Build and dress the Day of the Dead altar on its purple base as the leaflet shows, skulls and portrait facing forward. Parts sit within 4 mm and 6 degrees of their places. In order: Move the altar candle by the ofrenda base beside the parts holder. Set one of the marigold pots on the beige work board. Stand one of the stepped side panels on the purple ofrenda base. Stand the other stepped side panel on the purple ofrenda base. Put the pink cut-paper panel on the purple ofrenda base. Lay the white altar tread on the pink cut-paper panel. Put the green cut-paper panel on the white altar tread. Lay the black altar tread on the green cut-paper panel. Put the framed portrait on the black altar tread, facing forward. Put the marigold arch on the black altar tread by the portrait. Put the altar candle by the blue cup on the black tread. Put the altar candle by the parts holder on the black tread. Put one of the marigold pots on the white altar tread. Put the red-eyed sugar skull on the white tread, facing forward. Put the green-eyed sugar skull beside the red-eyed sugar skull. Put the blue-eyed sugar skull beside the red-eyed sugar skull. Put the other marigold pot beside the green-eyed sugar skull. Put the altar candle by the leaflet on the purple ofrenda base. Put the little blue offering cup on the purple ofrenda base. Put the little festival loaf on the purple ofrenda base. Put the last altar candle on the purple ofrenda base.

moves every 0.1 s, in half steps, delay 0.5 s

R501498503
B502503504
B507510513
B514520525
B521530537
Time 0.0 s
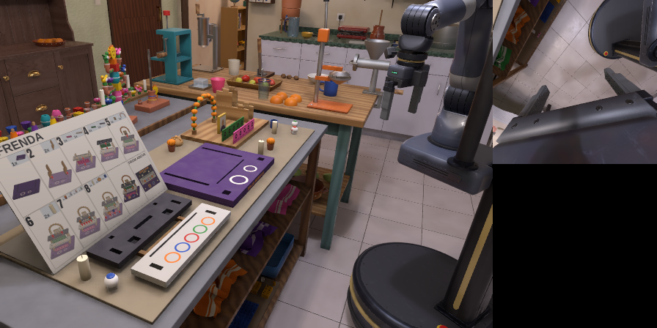C526 R603571480500600499583501556110e664493536

B527539548
B530544555
B533550562
B534553566
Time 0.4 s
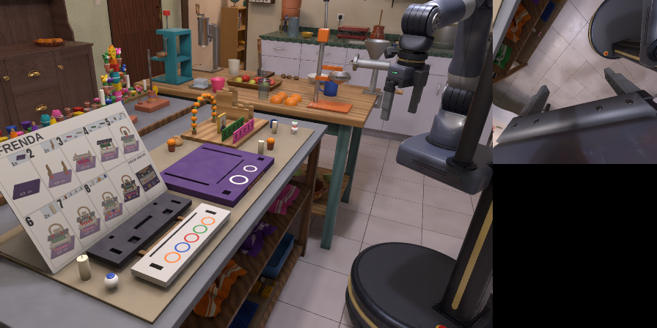C526 R601570477499600499580501559110e660493534

B535554567
B533551564
B531548560
B528543553
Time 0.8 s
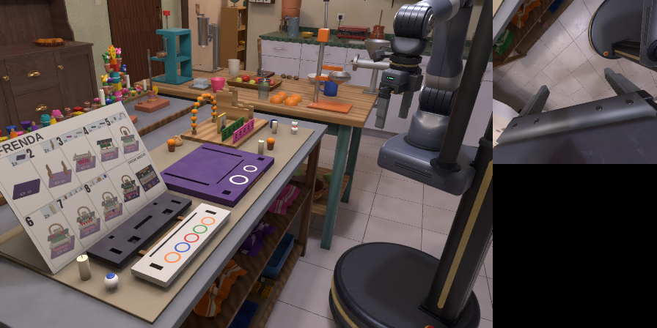C526 R590570461500600499570501572110e639493527

B525537547
B519528536
B513518523
B506508510
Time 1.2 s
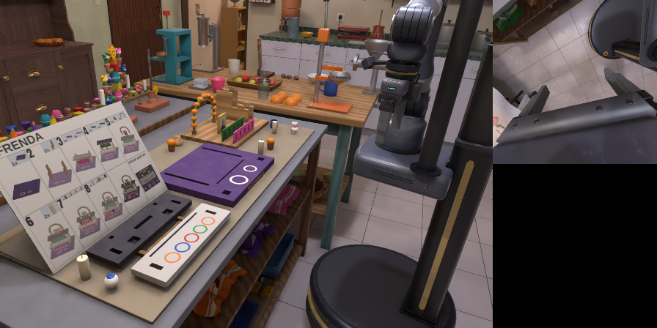C526 R582571439500600499554500584110e618493514

hold
hold
hold
hold
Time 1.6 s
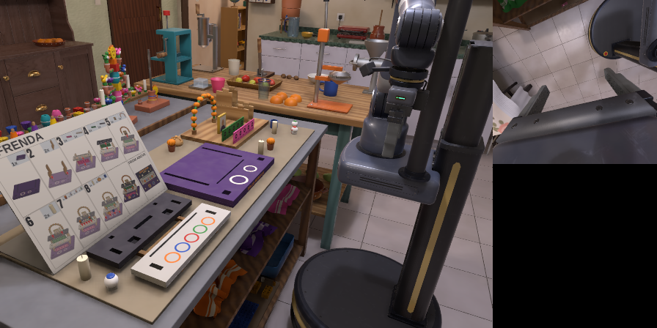C526 R579571426500600499544500590110e606493504

hold
hold
R479500516501496503500
R457502531502494505500
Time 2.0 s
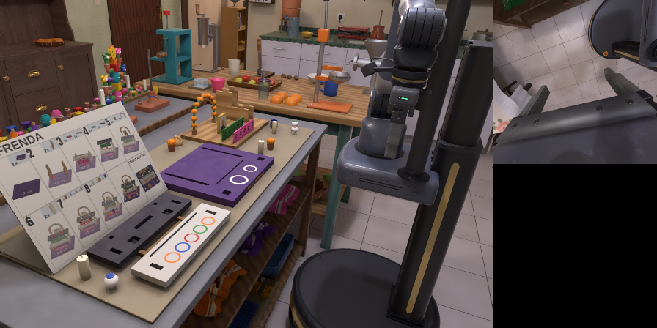C526 R580570425500600499544501590110e606493504

R434510546504492508500
R420518556505490510500
R414522560505490510500
R412522559503490510500
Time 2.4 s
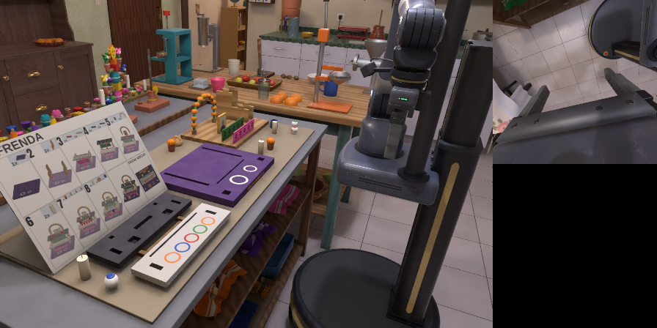C526 R578571426499600500543500590110e605493504

R410526561503490510500
R415526558504490508492
R414528560504492508500
R414526560501492509490
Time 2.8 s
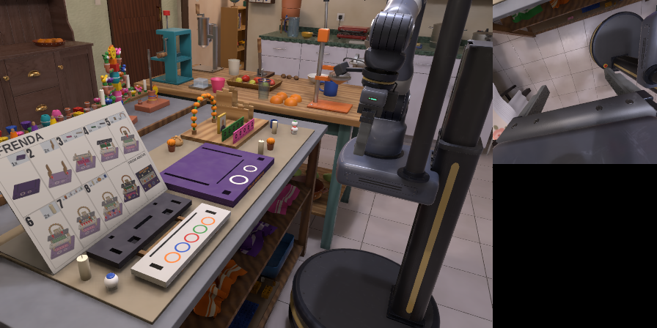C526 R559575439492600503535500593110e602492508

R414526560501492509500
R413528557504492508493
R413528557504494508500
R415528558502494507494
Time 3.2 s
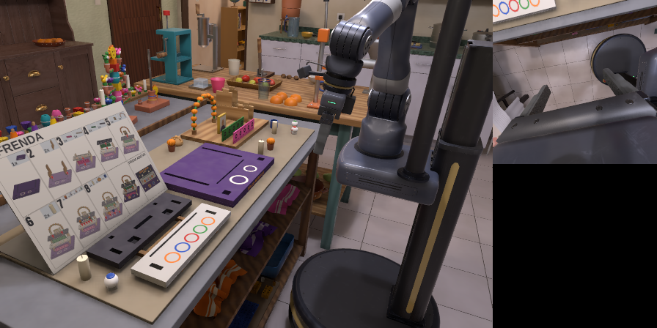C526 R542580450487599504530500596102e597492511

R415526558502492507500
R413528557501492509494
R417528557501494509500
R417528559502494507493
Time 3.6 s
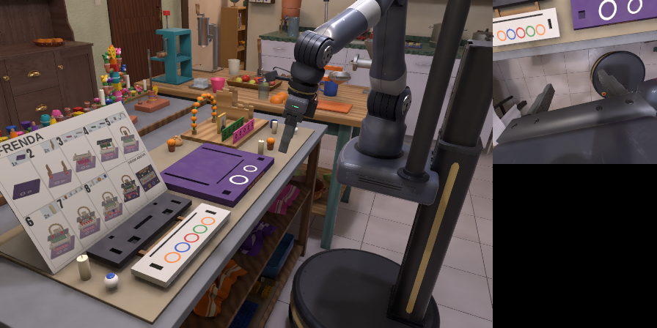C526 R520587464480598505524500597084e589494512

R415528556502494507500
R416528554502492507494
R415528556501492509500
R415528556501494509493
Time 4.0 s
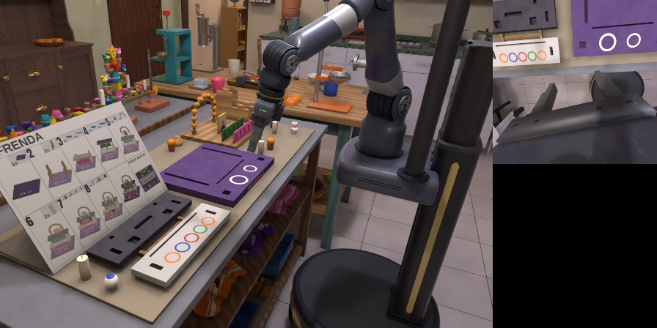C526 R503593475475597504519500598076e580497514

R415528556501494509500
R415528558501492509494
R417528557500492506500
R418528555499492508492
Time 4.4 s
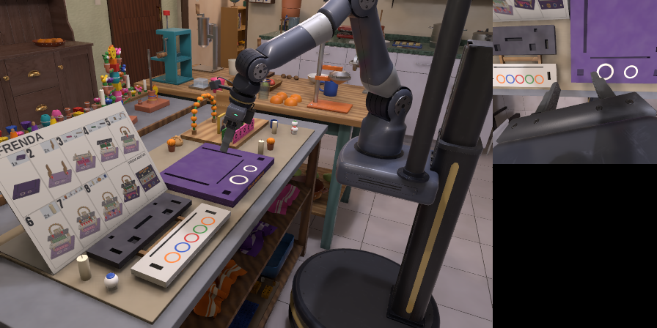C526 R482601488470595504513500599058e568503516

R416530554501492509500
R416528554501492509497
R415530556501492509500
R418530555500492511500
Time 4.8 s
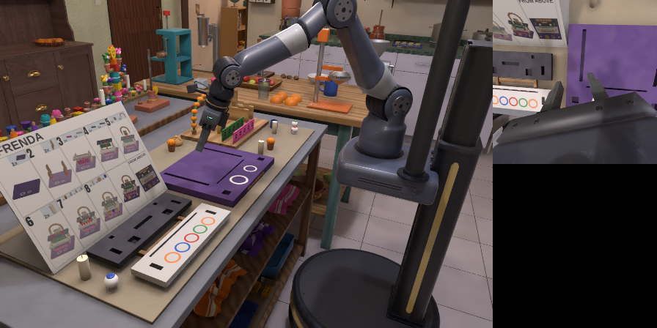C526 R465606499465594503508500600049e556511520

R418530555500492511500
R419530553498490510500
R425528547498490510500
R436526540500490511500
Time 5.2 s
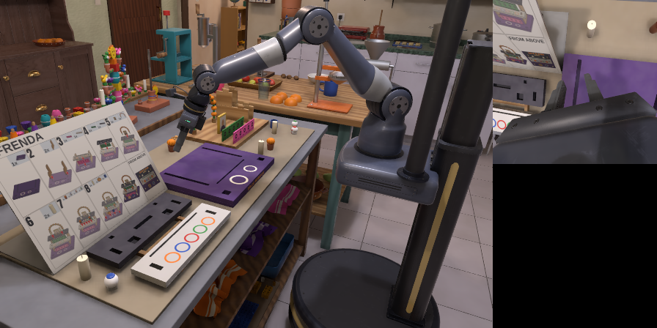C526 R445613511460592501501500600038e544523525

R455522530501492509500
R472518519500496506500
R486510510
R499504504
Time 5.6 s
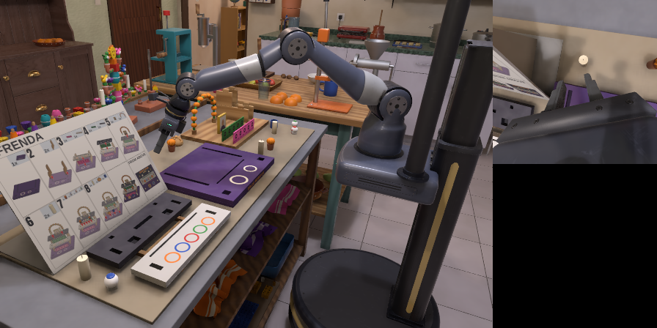C526 R427621523454589497494500600038e534540531

R502500501
hold
hold
R504498500
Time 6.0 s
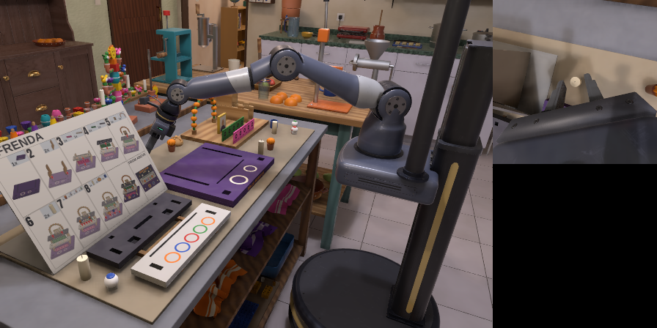C526 R419625527450586496490499600038e530550534

hold
hold
hold
hold
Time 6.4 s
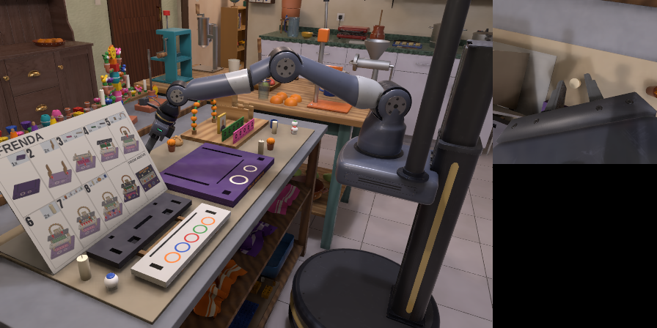C526 R419625527450586496491499600038e530550534

R504496501
R504494501
R504494501
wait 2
R494516498497500501500
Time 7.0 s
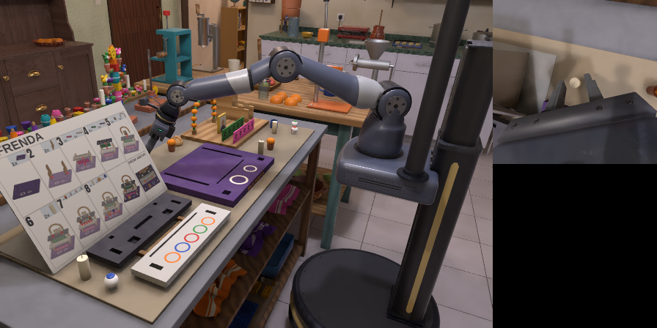C526 R420625527450586496491499600038e530550534

R489536494
R493550495498500499500
R499546497500500500493
R502530501
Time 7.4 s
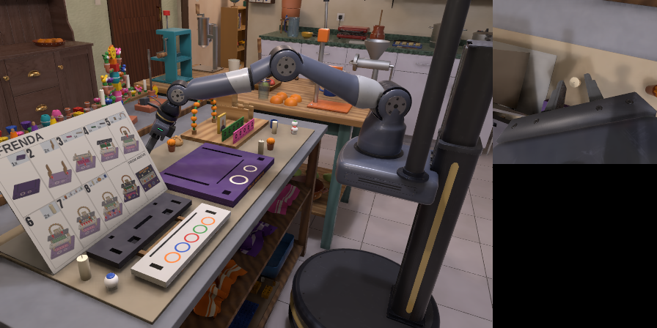C526 R420625527450586496491499600038e530549534

R502512501
hold
R502500501
R502498501500500500493
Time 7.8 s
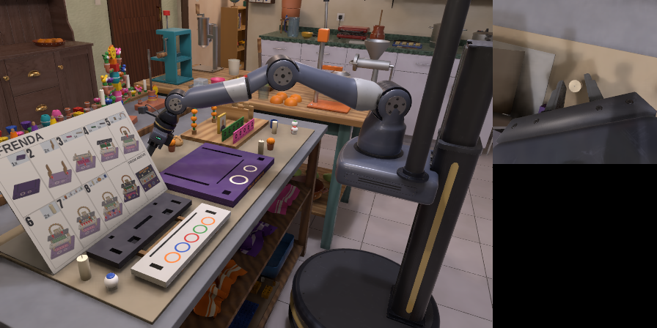C526 R418635526450586495491501600034e528558534

hold
R502498501500500500493
hold
hold
